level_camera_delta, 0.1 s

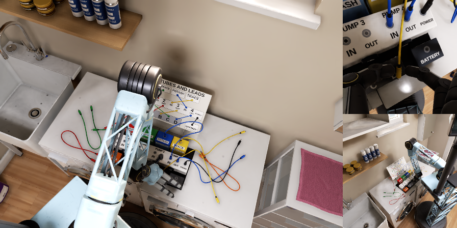R 9 1343 377, 41 89 19, 65 -14 -74, 19, tips 0 -22 157, 30 125 157, 0 20 160, -30 125 157. Base. Camera 1401, 4 88 48, 100 -5 0

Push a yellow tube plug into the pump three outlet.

R500506499500499501501t500500501i500500500m500500500r500500500 B500500500
